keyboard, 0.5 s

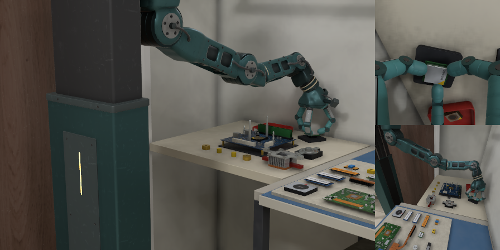R 405 478 1897, 0 100 0, -100 0 -7, 33, tips 0 -25 136, 21 12 136, -22 12 136. Base. Camera 496, 0 23 97, 100 1 0

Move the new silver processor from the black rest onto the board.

> r50 x15
